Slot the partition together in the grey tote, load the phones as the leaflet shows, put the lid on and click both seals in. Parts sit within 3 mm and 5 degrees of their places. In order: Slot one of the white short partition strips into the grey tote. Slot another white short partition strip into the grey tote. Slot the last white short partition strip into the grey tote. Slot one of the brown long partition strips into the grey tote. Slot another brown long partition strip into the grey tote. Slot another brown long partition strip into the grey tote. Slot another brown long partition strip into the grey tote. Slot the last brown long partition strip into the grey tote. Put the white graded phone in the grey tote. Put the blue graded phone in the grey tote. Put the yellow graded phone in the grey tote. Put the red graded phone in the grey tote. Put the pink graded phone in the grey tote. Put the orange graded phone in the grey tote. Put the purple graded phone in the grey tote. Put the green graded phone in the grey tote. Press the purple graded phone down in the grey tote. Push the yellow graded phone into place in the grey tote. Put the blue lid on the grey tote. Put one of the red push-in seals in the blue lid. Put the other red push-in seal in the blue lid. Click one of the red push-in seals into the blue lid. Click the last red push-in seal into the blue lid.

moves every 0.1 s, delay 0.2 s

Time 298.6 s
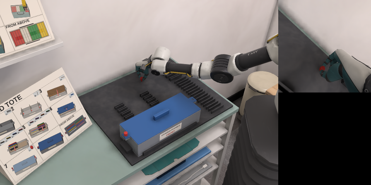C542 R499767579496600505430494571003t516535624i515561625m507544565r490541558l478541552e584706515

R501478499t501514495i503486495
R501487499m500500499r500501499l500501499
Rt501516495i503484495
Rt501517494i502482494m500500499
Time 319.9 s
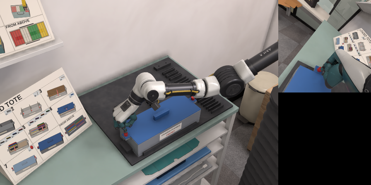C542 R481748469497600499414497450000t521543581i518544623m506543575r490540566l478539560e581699487

R504495499i499506502
R504484499i499506502
R508468497501501500500
R515454496501503500500i500499500
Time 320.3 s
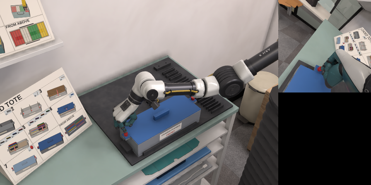C542 R481747469500600500414500450000t521544580i517549625m506543575r490540566l478539560e581699487

R524449494500505500500i500497499
R528451495500506500500
R526460495500505500500
R519471496500503499500i500499500
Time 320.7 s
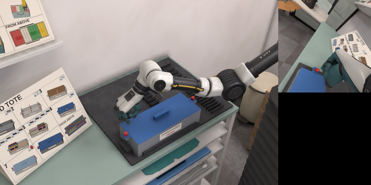C542 R487731468499600500411499453000t521544580i517549625m506543575r490540566l478539560e584702486

R511483498500502499500
R505492499
hold
hold
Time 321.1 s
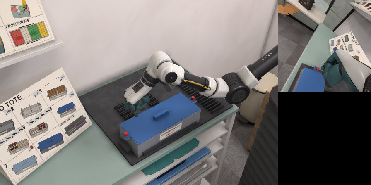C542 R493721467499600500409499458000t521544580i517548624m506543575r490540566l478539560e587705484

Rt500500501i500503501
Rt499499516i499516504m500501509r500499504
Rt497484537i500531505m499512532r500499521l500498512
Rt495456541i502548500m498541547r498523548l499508537
Rt495450527i504538498m498554538r496558550l494539547
